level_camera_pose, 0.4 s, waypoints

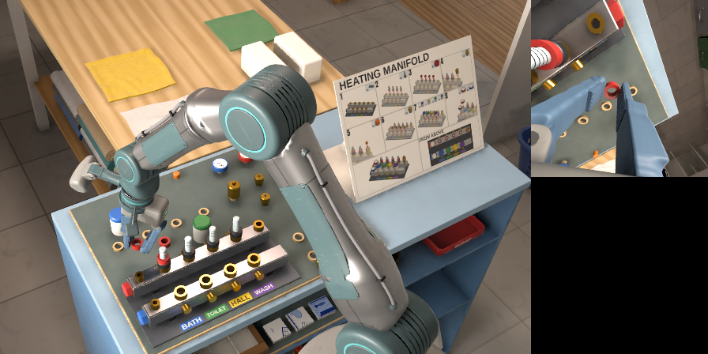R -223 1100 904, -16 99 5, -95 -17 28, 23. Base. Camera 1172, 4 70 71, 100 -5 0
R444775476484599505405483528023 B500500500

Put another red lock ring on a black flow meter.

R464758472486599509417483554016
